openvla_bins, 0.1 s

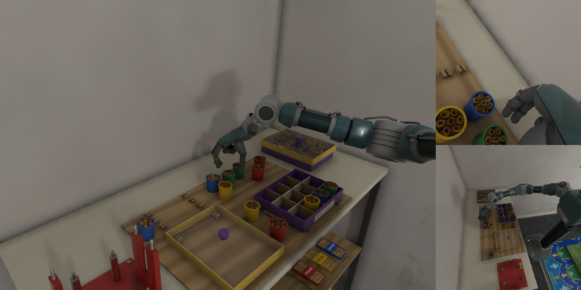R 37 63 981, -2 90 43, -94 -17 31, 53, tips 15 13 125, 24 80 125, 6 81 125, -10 40 66, -22 39 60. Base. Camera 1412, 2 -90 -43

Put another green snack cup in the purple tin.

128 134 131 128 128 128 132 128 130 128 128 125 128 128 126 128 128 128 128 128 128 128 128 128 128
